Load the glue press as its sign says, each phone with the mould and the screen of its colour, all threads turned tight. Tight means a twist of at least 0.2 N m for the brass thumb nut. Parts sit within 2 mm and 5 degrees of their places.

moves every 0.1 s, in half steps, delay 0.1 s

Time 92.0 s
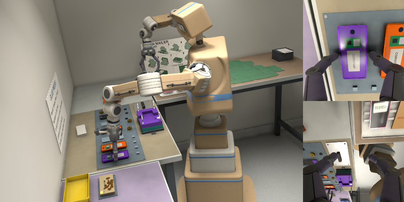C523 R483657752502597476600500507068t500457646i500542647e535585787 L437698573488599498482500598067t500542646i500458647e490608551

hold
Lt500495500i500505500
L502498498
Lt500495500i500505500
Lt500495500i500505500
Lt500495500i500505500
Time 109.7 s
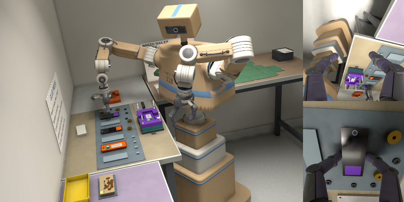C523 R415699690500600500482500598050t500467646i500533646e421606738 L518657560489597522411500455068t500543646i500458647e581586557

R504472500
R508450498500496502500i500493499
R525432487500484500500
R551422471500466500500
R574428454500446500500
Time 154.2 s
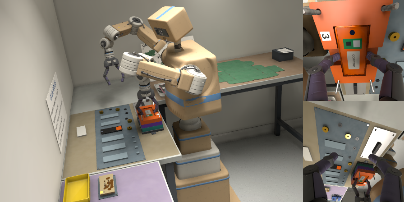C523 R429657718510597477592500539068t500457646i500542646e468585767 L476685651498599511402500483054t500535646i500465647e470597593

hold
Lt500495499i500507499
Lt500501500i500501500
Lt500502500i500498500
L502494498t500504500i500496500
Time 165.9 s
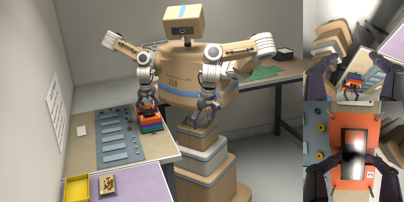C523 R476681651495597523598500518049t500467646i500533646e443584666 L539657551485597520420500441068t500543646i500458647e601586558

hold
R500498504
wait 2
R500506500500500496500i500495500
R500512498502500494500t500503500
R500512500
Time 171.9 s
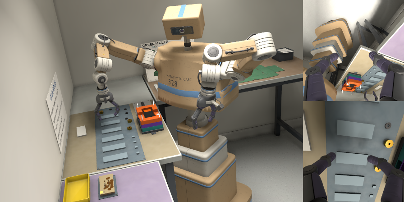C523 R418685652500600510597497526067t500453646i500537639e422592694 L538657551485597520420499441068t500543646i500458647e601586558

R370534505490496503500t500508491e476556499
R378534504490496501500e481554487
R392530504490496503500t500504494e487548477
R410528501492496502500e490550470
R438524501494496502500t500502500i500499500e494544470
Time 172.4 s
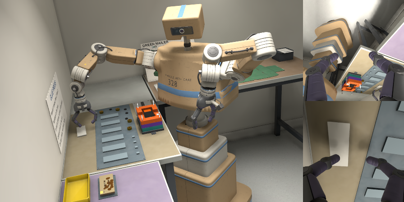C523 R385695653501600502596499529053t500464635i500534634e416607693 L538657551485597519420499441068t500543646i500458647e601586558

R462524500t500499503i500497499e497534476
R484516499t500500499i500501500e499520484
Rt500501497i500501500e499512490
R500498500t500501497
hold
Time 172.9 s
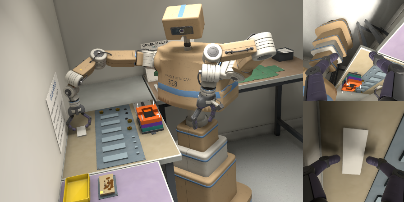C523 R379699653501600500595499531052t500465634i500534634e416611690 L538657551485597519420499441068t500543646i500458647e601586558

hold
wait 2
R504496502
R506496500
hold
hold
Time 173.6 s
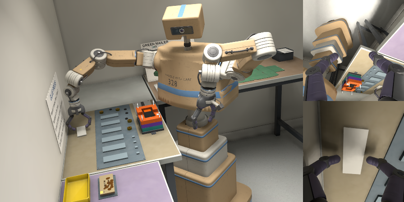C523 R379699652500600500595500530052t500465634i500534634e416611690 L538657551485597520420500441068t500543646i500458647e601585558

hold
R504514504498506500500
R504528504498512500500
R502528504
R502518502
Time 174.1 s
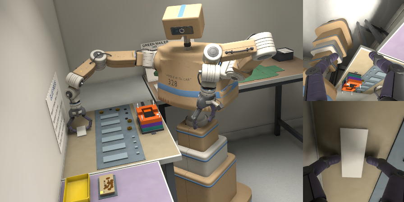C523 R379703653500600499597500525052t500465633i500534634e415614691 L538657551485597519420500441068t500543646i500458647e601585558

R504508502
R504508502
hold
Ri500501502
Rt500500502
hold
Rt500505498i500495498
R502508502t500506498
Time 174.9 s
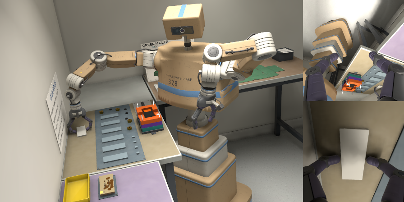C523 R379703653500600499597501525053t500465633i500534633e415615691 L538657551485597520420500441068t500543646i500458647e601585558

Rt500505498i500495498
R502504502t500499501i500499500
Rt500500501i500497499
Rt500502501i500495499
R502502502
R504496502t500503500i500494499
R506486502t500503499
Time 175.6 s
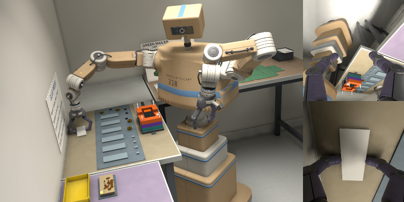C523 R379704652500600499597500525046t500468631i500531630e415615691 L538657551485597520420500441068t500543646i500458647e601585558

R518466497500498500500
R537448488500494500500
R571444476500486500500
R598448465500482500500
R618452458500478500500
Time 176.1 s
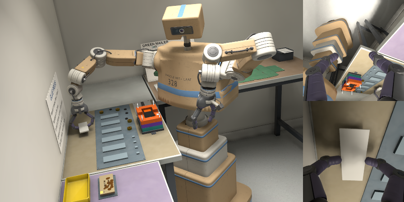C523 R389695648499600499595501532046t500468631i500530631e416607694 L538657551485597520420500441068t500543646i500458647e601585558

R624454455500476498500e517462479
R624458455502476498500e524458463
R626458453500476498500e532450456
R626458453500476498500e535454450
R624458455500476498500e537462446
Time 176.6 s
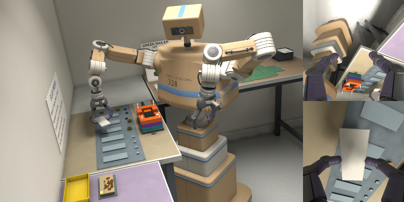C523 R421683636499600499586502551046t500468631i500530631e422596687 L538657551485597520420500441068t500543646i500458647e601585558

R624458455500476498500e543468440
R624458455500476498500e551468437
R624460455500476498500e563458439
R614462458500478498500e565462442
R598468465500480498500e557474451
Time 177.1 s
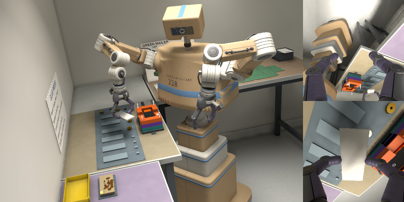C523 R450674625499600499574502567046t500468631i500530631e433587675 L538657551485597520420500441068t500543646i500458647e601586558

R581474472500484496500e548486461
R559482481500488498500
R536492490500494498500
R518496495
hold
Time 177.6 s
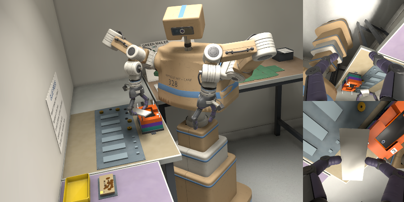C523 R469669617500600499565501576046t500468631i500530631e445583665 L539657550485597520420500441068t500543646i500458647e601586558

hold
R500498504
hold
B500502494
R498498504500498500500 B499506483
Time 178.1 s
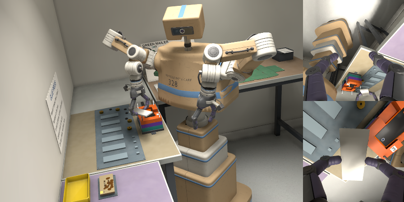C523 R469669617500600499565500576046t500468631i500530631e445583666 L538657550485597520420500441068t500543646i500458647e601586557

B498511470
B498514458
R502496502 B497518447
B497521438
B497524431
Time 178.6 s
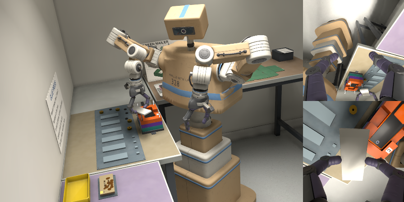C523 R469669625500600499575500566046t500468631i500530631e453583677 L528657549488597522412500453068t500543646i500458647e588586545

B497526425
B496528422
B496528421
B497527422
B497526424
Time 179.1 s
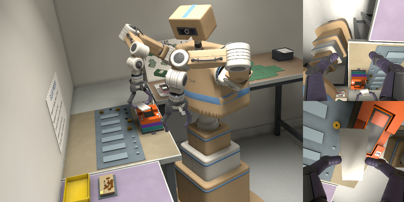C523 R470669637500600499589500546046t500468631i500530631e466583691 L509657549494597524403500476068t500543646i500458647e569586532

B497524431
B497522436
B498518447
B498515457
B498511469
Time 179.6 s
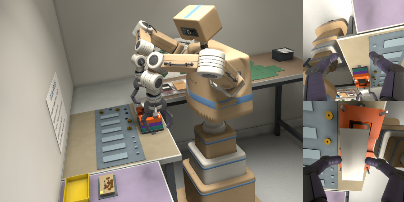C523 R475669649500600499597500523046t500468631i500530631e484583702 L490657554500597525400500500068t500543646i500458647e544586523

B499506482
hold
hold
hold
hold
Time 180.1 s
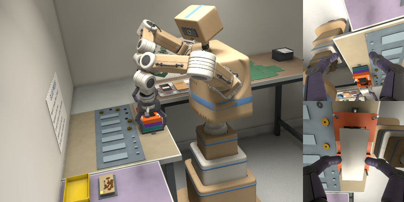C523 R476669652500600499599500516046t500468631i500530631e488583704 L485657556501597525400500507068t500543646i500458647e538586521

R504520500
R504542500
R506554502500498500500
R506552502
R504540500
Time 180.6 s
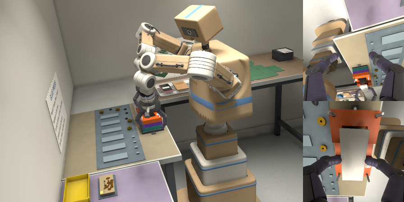C523 R476676651500600499599500517046t500468631i500530631e485587703 L486657556501597525400500507068t500543646i500458647e538586521

R504528500
R502512502
hold
hold
R502498502
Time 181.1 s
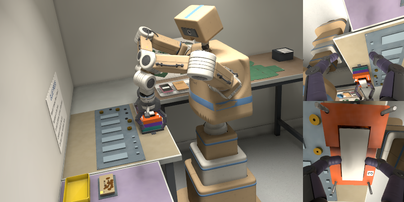C523 R477683651500600499598500517046t500468631i500530631e483591702 L486657556501597525400499507068t500543646i500458647e538586521

hold
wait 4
R500498506
hold
hold
hold
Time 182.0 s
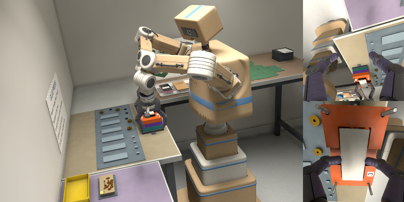C523 R476683651500600499598500517046t500468631i500530631e483591702 L486657556501597525400500507068t500543646i500458647e538586521

R502504500
R504512500
R504514500
R502510502
hold
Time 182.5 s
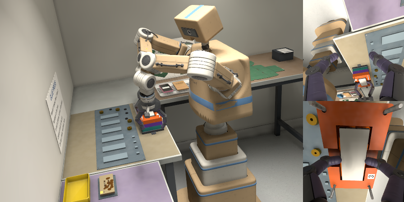C523 R477686651500600499598500517046t500468631i500530631e482593701 L486657556501597525400500507068t500543646i500458647e538586521

hold
hold
R502498502
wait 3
R502496502t500502499i500498500
R502494502t500499500i500499500
R502490502t500498503i500502501
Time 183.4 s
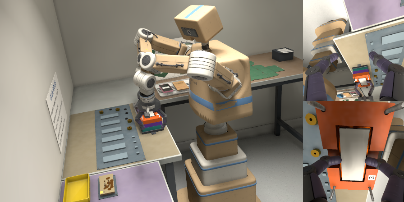C523 R477686651500600499598500517046t500468631i500531631e482593701 L486657556501597525400500507068t500543646i500458647e538586521

R502484504
R502468504
R502452502t500500499i500502502
R502442502t500500499
R502442502
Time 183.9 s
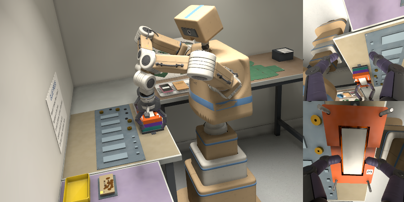C523 R477680651500600499598500517050t500466633i500533632e484590703 L486657556501597525400500507068t500543646i500458647e538586521

R502452502t500499500
R502466502e516478499
R502484502
R502494502
hold
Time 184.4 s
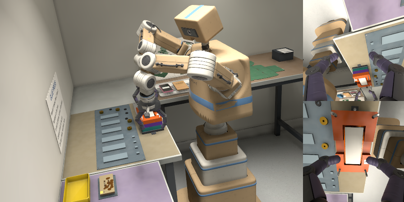C523 R477670651500600499598500517052t500465632i500534633e488584703 L486657556501597525400500507068t500543646i500458647e538586521

hold
Rt500498502i500502502
Rt500491508i500511508
Rt500477513i500525513
Rt500467511i500532511
Rt500475506i500527505
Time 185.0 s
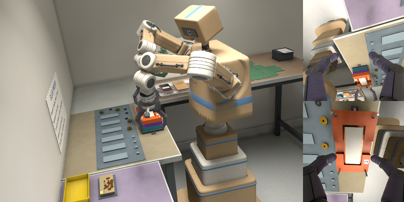C523 R477670651500600499598500517098t500443646i500558646e488584703 L486657556501597525400500507068t500543646i500458647e538586521

Rt500484501i500516501
Rt500492499
Ri500502500
hold
R499498516t500512500i500488500
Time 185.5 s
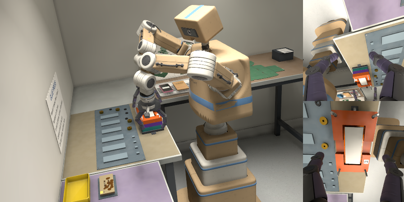C523 R477670651500600499598500517126t500425646i500574647e488584703 L486657556501597525400500507068t500543646i500458647e538586521

R496498538t500513500
R489504565t500512500i500490499
R485516591t500508499i500490499
R482528607t500506500i500489500
R482534617t500505500i500488500
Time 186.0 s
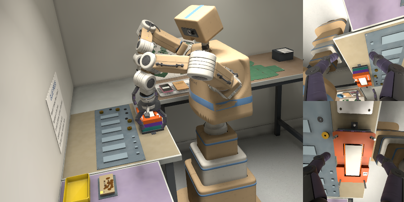C523 R473674669500600499598500517096t500443646i500556647e487586720 L486657556501597525400499507068t500543646i500458647e538586521

R482534617t500505500i500488500e507524592
R480536619502502500500t500507500i500501500e515524589
R482534611t500508500
R483532601t500508500
R487528589t500508500
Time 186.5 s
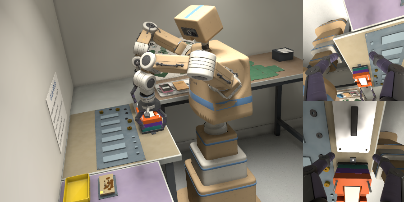C523 R468683698500600499599500517084t500453646i500553647e491593744 L486657556501597525400500507068t500543646i500458647e538586521

R490528573502500502500t500508500
R493524550t500507500
R495520528
R499514512t500509500
Rt500511500
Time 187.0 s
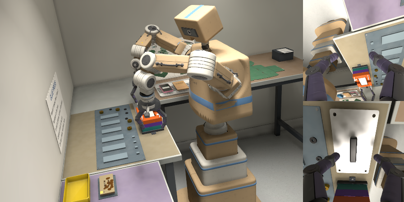C523 R466689710500600500599500517075t500462646i500554647e493599752 L486657556501597525400500507068t500543646i500458647e538586521

R502498500t500511500
Rt500500499i500497500
Rt500502499i500490500
Rt500505500i500490500
Rt500504501i500488500
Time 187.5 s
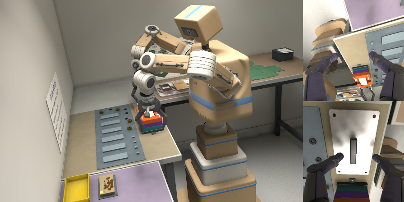C523 R466690710500600500599500517060t500471645i500548647e493599752 L486657556501597525400500507068t500543646i500458647e538586521

R502496498t500504501i500488500
Ri500488500
Rt500502500i500488500
R502498500i500488500
Rt500502499i500498499
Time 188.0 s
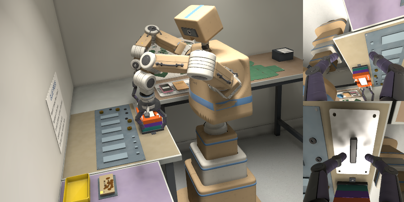C523 R466690710500600500599500517036t500477646i500530647e493599752 L486657556501597525400500507068t500543646i500458647e538586521

Rt500505498i500495498
R502504500t500501500i500498500
R502522502t500503499i500493499
R502536504500498500500t500503499i500492499
R502534502t500498501i500500501
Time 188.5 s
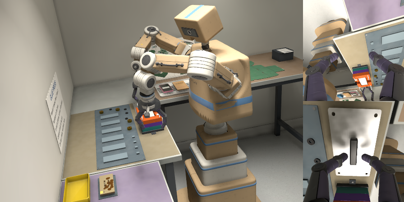C523 R466693710500600500599500517027t500480645i500524646e492600752 L486657556501597525400500507068t500543646i500458647e538586521

R502522500t500500501i500498500
R502508500500500500500t500496501i500501501
hold
hold
hold
Rt500503500i500497500 L487498519
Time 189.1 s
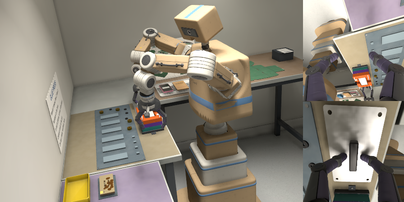C523 R466697710500600500598500517028t500477646i500523646e491603752 L486657556501597525400500507068t500543646i500458647e538586521

Rt500504500i500496500 L470498540500502500500
Rt500504500i500496500 L453498557500504500500
Rt500504500i500496500 L445498567500504500500
Rt500504500i500496500 L447498565500504500500
Rt500504500i500496500 L457498552
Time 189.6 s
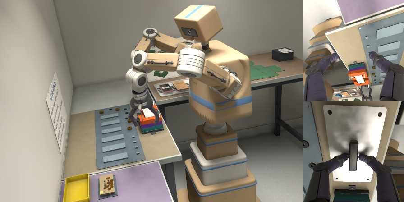C523 R466697710500600500598500517019t500482646i500518646e491603752 L475657568503597524400501509068t500543646i500458647e525584533

Rt500504500i500496500 L470498538500502502500
Rt500501500i500499500 L481498525
Rt500510496i500485494 L493496512
Rt500520490i500471485
Rt500527485i500463477
